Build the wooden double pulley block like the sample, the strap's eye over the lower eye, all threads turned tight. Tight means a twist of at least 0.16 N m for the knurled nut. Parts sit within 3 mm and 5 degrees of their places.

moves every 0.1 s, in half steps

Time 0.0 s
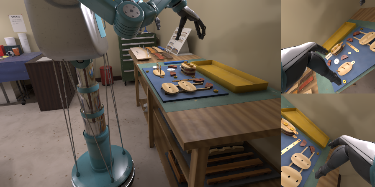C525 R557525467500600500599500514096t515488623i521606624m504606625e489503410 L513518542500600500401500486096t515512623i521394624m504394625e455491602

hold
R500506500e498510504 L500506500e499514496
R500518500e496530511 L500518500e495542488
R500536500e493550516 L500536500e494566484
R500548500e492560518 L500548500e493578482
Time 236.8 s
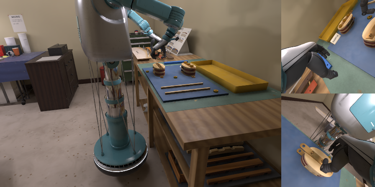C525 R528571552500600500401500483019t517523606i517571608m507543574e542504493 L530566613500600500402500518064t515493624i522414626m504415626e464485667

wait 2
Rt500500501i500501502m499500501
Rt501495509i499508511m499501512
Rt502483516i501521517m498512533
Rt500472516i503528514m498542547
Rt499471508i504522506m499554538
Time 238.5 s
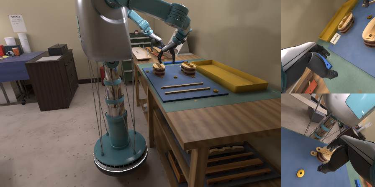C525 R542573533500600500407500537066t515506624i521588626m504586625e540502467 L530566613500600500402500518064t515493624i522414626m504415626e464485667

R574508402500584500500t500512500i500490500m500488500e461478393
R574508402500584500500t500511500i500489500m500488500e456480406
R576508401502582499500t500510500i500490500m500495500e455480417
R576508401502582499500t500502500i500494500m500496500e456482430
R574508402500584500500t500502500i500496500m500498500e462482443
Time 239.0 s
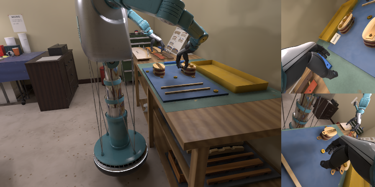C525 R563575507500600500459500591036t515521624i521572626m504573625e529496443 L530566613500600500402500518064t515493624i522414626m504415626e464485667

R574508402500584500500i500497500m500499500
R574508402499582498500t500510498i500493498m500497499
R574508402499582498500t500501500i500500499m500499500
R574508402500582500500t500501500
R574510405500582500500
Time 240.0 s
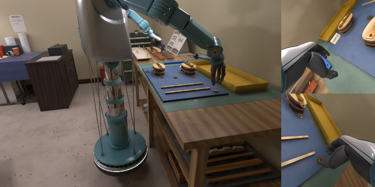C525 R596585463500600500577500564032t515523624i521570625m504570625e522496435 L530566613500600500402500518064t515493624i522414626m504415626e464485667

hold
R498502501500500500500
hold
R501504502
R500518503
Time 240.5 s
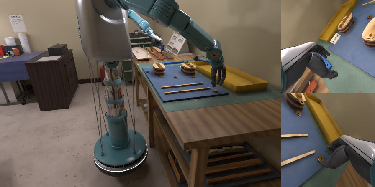C525 R596587463500600500577500564032t515523624i521570625m504570625e522497436 L530566613500600500402500518064t515493624i522414626m504415626e464485667

R498532501
R498540501
R500538500
R500524500
hold
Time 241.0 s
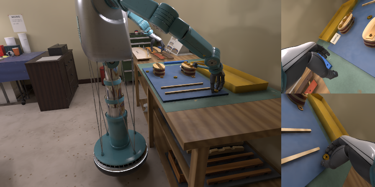C525 R596595464500600500577500564032t515523624i521570625m504570625e523503440 L530566613500600500402500518064t515493624i522414626m504415626e464485667

hold
Rt500502500m500498500
Rt500507500i500494500m500495500
Rt500509500i500491500
Rt500505500m500495500
Rt500504500i500497500m500495500
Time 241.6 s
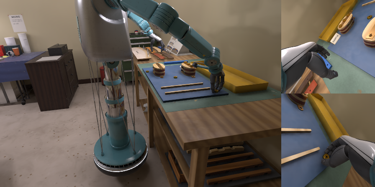C525 R596594463500600500577500564021t515528624i521564625m504566625e523503440 L530566613500600500402500518064t515493624i522414626m504415626e464485667

Rt501500500i500501500m500498500
Rt501506498i500498499
Rt501513496i500494498m500499498
R500496500t501514496i500493498m500497498
R500474500
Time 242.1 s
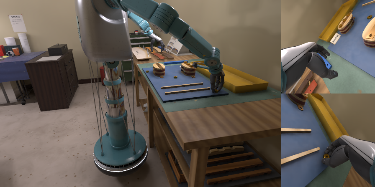C525 R596594464500600500577500564017t515531623i521562624m504564625e523503440 L530566613500600500402500518064t515493624i522414626m504415626e464485667

R500446500t500508498i500495499
R497424505
R488416513500498500500
R470424533t500509498i499494498m500495499
R453440556501496502500t500510498i499493498
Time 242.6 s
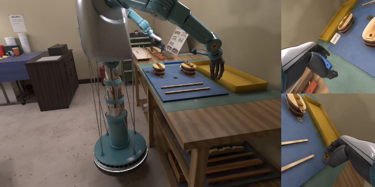C525 R593576467501600500577500564017t515531624i521562625m504564625e519489431 L530566613500600500402500518064t515493624i522414626m504415626e464485667

R437464575501496502500t501512497i499492498m501494498
R428486585500494500500t501513496
R425498591500494500500t501514496i500491498m501493498
R423500592501494502500i500491497
R422500590501494502500
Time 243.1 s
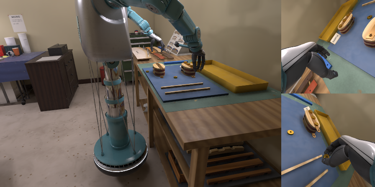C525 R574572489500600500573500568016t515531624i521560625m504564625e516485428 L530566613500600500402500518064t515493624i522414626m504415626e464485667

R425500591e511512509
R425500591500496500500
R425500591500494500500
R424500589501494502500
R425500591501494502500
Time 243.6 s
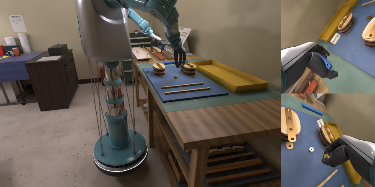C525 R556572510500600500570500571015t515531624i521560625m504563626e520491432 L530566613500600500402500518064t515493624i522414626m504415626e464485667

R426500589500494500500
R427502586500494500500e533548554
R428502582500494500500
R434504577500494500500
R447508561
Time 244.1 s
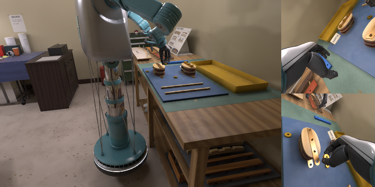C525 R534572535500600500566500575015t515531624i521560625m504563626e527505446 L530566613500600500402500518064t515493624i522414626m504415626e464485667

R462510545501496502500t501512497i499494498m500494498
R480508525t501511497i499495498m500495498
R494504508500500500500t501510498i499496499
Rt501510497
hold
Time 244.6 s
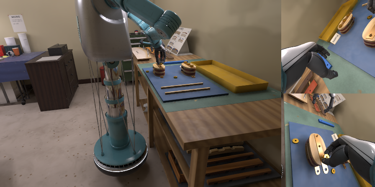C525 R529574542500600500565500576016t515530624i521561625m504563625e528510452 L530566613500600500402500518064t515493624i522414626m504415626e464485667

hold
hold
hold
R500500497
hold
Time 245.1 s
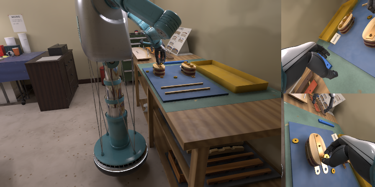C525 R529574541500600500565500576016t516531624i521561625m504563625e528510452 L530566613500600500402500518064t515493624i522414626m504415626e464485667

hold
hold
R498508501
R500516503
R500520503
R500518500
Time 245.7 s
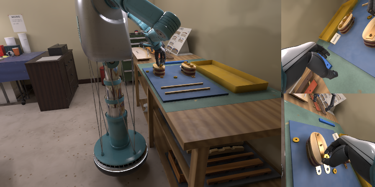C525 R529577542500600500565500576016t516531624i521561625m504563625e528511452 L530566613500600500402500518064t515493624i522414626m504415626e464485667

R499512498t499510498i500494498
hold
Rt499511497i500493498
Rt500513496i500492497m500494497
Rt500510497i500494498m500495498
Rt500503499i500498499m500498499
Rt500499500i499501500m500501500
Rt500498500i499502500m500501500
Rt500498500i500502500m500502500
Rt500497500i500502500m500502500
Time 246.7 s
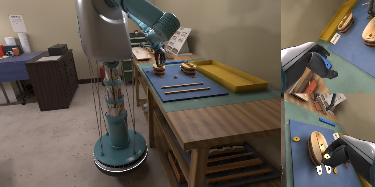C525 R529578542500600500565500576020t515529624i521563625m504566625e527512452 L530566613500600500402500518064t515493624i522414626m504415626e464485667

Rt500495500i500506500m500505500
Rt500495500i500508500m500505500
Rm500503500
Ri500502500
R501496502
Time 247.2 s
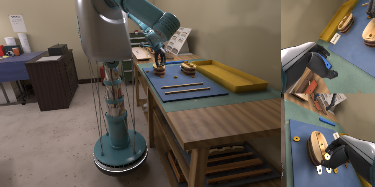C525 R529578541500600500565500576032t515523624i521571625m504571625e527512452 L530566613500600500402500518064t515493624i522414626m504415626e464485667

R503476500e510486499
R507458496e513474494
R536466477
R564486458
R576510451
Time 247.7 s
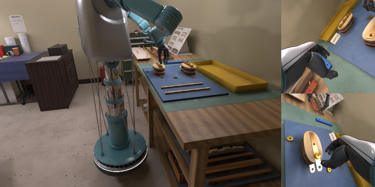C525 R536572537500600500565500576032t515523624i521570625m504571625e528504447 L530566613500600500402500518064t515493624i522414626m504415626e464485667

R573532453
R563546459
R551552467
R536550474
R524542485
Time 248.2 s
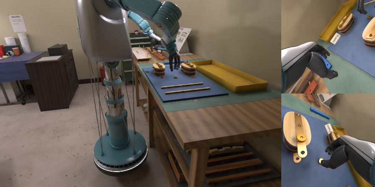C525 R551582528500600500565500576032t515523624i521570625m504571625e526502444 L530566613500600500402500518064t515493624i522414626m504415626e464485667

R512524492
hold
hold
R500500500
R500504500
R500518500
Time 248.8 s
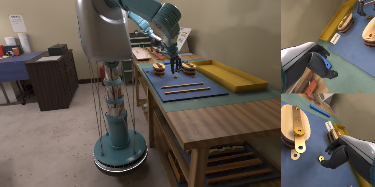C525 R553586526500600500565500576032t515523624i521570625m504571625e526504444 L530566613500600500402500518064t515493624i522414626m504415626e464485667

R500532500e502512511
R498538501
R501534502
R500522500
R500508500
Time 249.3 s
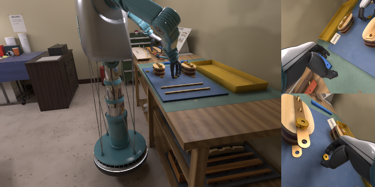C525 R553594526500600500565500576032t515523624i521570625m504571625e526507447 L530566613500600500402500518064t515493624i522414626m504415626e464485667

hold
hold
Rt500503500i500499500m500497500
Rt500505500i500493500m500495500
Rt500505500i500491500m500495500
Rt500504500i500496500m500495500
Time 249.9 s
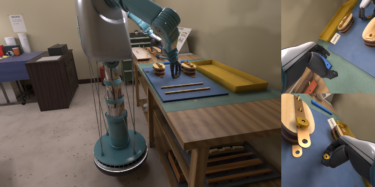C525 R553594526500600500565500576022t515528624i521563625m504566625e526508447 L530566613500600500402500518064t515493624i522414626m504415626e464485667

Rt500504500i500496500m500495500
Rt500501500i500499500m500499500
Rt500505499i500496499m500500499
Rt501509497i500495498m500499498
R500496500t501510497i500494498m501497499
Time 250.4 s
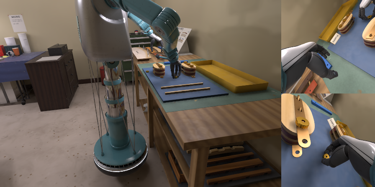C525 R553594526500600500565500576018t515530624i521562625m504564625e526508447 L530566613500600500402500518064t515493624i522414626m504415626e464485667

R500474500t501510497i499493498m501496499
R500448500
R495428504500502500500m500495499
R488418513500504500500
R470424533500510500500
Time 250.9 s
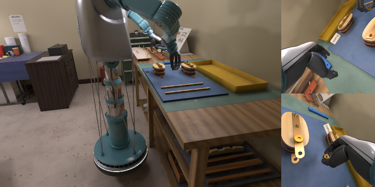C525 R551578528500600500567500574017t515530624i521561625m504563625e527501443 L530566613500600500402500518064t515493624i522414626m504415626e464485667

R453440553500518500500m500496498e518510527
R439466570500524500500t501512497i500493498e524538556
R434486580500528500500t501513497i500492498m500495498e522560581
R431498580500528500500t501514496i500491497e514570596
R435504574499526498500t501514496m500494498
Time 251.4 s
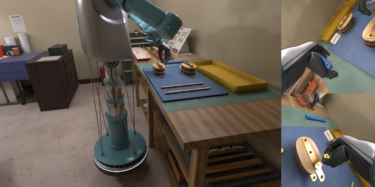C525 R535572547500600500582500557016t515531624i521561625m504563625e531512459 L530566613500600500402500518064t515493624i522414626m504415626e464485667

R446508560499520498500i499491497
R461510544500514500500
R480508523500508500500
Rt501510498i500494499m501496499
hold
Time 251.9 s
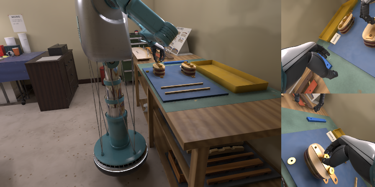C525 R528574555500600500587500549016t515530624i521561625m504563625e530522473 L530566613500600500402500518064t515493624i522414626m504415626e464485667

hold
R500510500i499494498
R500518500
R500522500t500508497i499495498
R500518500m500496498
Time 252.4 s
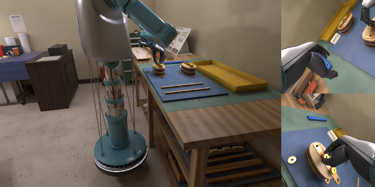C525 R528577555500600500587500550017t515530624i521561625m504563626e529523473 L530566613500600500402500518064t515493624i522414626m504415626e464485667

R500512500
Rt501510497i500494498
Rt501511497
Rt501513497i500493498m500496499
Rt501510498i499495499
Rt500503499i500498499m500499499
Rt500499500i500501500m500501500
Rt500498500i500501500
Rt500498500i500502500m500502500
Rt500498500i500503500m500503500
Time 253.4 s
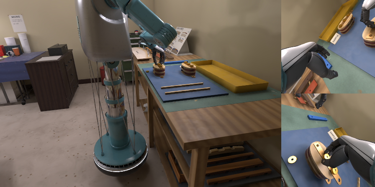C525 R528578555500600500587500550020t515528624i522562625m504564625e528523473 L530566613500600500402500518064t515493624i522414626m504415626e464485667

Rt500495500i500507500m500505500
Rt500497500i500507500m500505500
hold
Rt500499500
R500496500
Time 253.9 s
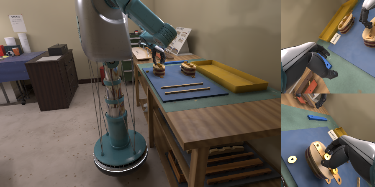C525 R528578555500600500587500550031t515524624i522570625m504570625e528523472 L530566613500600500402500518064t515493624i522414626m504415626e464485667

R500476500e510488502
R493458504500496500500e516484507
R459462522500480500500e511494522
R424480541500464500500e503508540
R411500550500458500500e496516548
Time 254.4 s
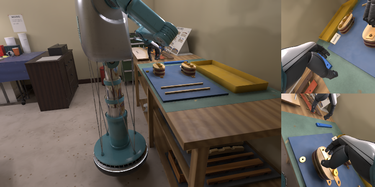C525 R517571561501600500577499564031t515523624i522570625m504570625e530522477 L530566613500600500402500518064t515493624i522414626m504415626e464485667

R429512540500466500500
R464510520498482501500
hold
R500500500
hold
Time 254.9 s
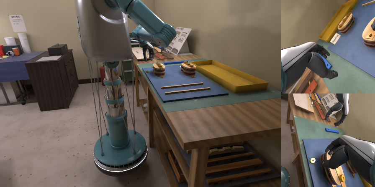C525 R510573564500600499569500573031t515523624i522570625m504570625e529524482 L530566613500600500402500518064t515493624i522414626m504415626e464485667

R498504501
R491526505501496502500
R482550510503492500500
R484560509502492499500
R490556503e487514503
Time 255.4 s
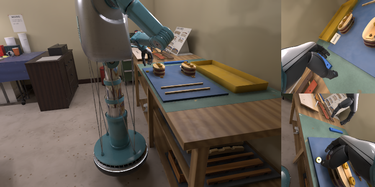C525 R507583566500600500565500576031t515523624i522570625m504570625e526527482 L530566613500600500402500518064t515493624i522414626m504415626e464485667

R496536501
hold
hold
hold
hold
R500516503
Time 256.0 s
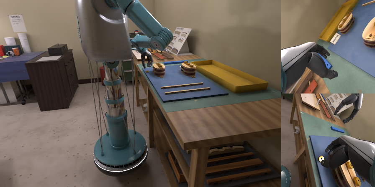C525 R507586566500600501565499576031t515523624i522570625m504570625e526528483 L530566613500600500402500518064t515493624i522414626m504415626e464485667

R500534503
R498542501
R500536500
R500522500
hold
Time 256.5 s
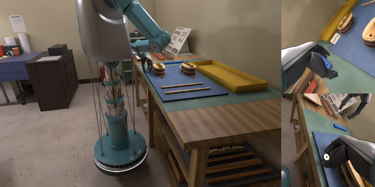C525 R507594567500600500565500576031t515523624i522570625m504570625e523531483 L530566613500600500402500518064t515493624i522414626m504415626e464485667

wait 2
Rt500505500i499496500m500495500
Rm500491500
Ri500496500m500496500
Rt500504500i500496500m500495500
Rt500499500i500496500m501500500
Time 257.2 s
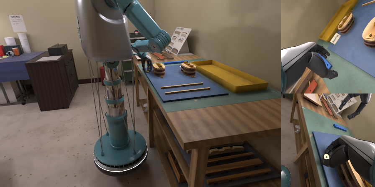C525 R507594567500600500565500576022t515528624i521566625m504564625e523531483 L530566613500600500402500518064t515493624i522414626m504415626e464485667

Ri500496500
Rt501505499i500499499m500498499
Rt501511497i500496498m500496498
Rt501514497i500495498m500495499
Rt500509498i500496499m500496499
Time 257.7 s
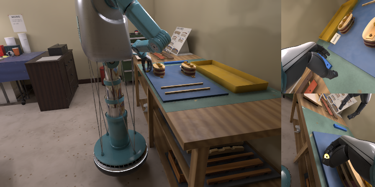C525 R507594567500600500565500576017t516530624i521562624m504564625e523531483 L530566613500600500402500518064t515493624i522414626m504415626e464485667

R500488500i500495499
R500468500m500495498
R503446500t500508498m501494498e520482502
R504432499e525476505
R514424501498506501500e524476506
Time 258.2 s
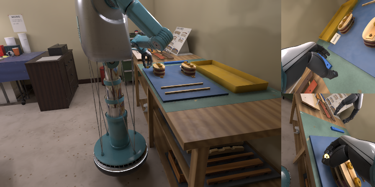C525 R507584567500600501565499576017t515530624i522561624m504564625e526528483 L530566613500600500402500518064t515493624i522414626m504415626e464485667

R528424502498516501500e521480509
R551442504500526500500t500511497i499495498m500493497e516484510
R573468506500538500500t501513496i499494498e510490512
R576492506500540500500t501514496i499493498e505496512
R559508505500532500500
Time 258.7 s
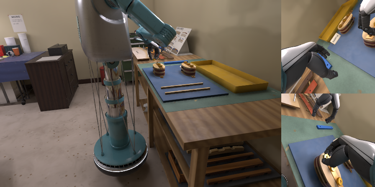C525 R521572568499600500583500556016t515531624i521561624m504563625e530524485 L530566613500600500402500518064t515493624i522414626m504415626e464485667

R537512503500518500500t500509498i500496499m500494498
R514506501499508498500
hold
hold
hold
R500500500
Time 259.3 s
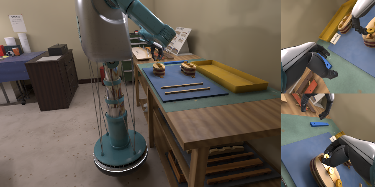C525 R526574568500600500587500549017t515530624i521560624m504563625e529525486 L530566613500600500402500518064t515493624i522414626m504415626e464485667

R500504500
R500512503
R500518503499500498500
R498520501
R499516498
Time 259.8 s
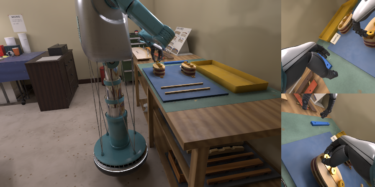C525 R526577568501600499587500549017t515530624i521560624m504563625e528526487 L530566613500600500402500518064t515493624i522414626m504415626e464485667

hold
R500502500
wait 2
Rt500505499i500498500m500497499
Rt500499500i500499500m500499500
Ri500501500m500501500
Rt500499500i500502500m500502500
Rt500498500i500503500m500503500
Rt500497500i500503500m500503500
Rt500496500i500505500m500504500
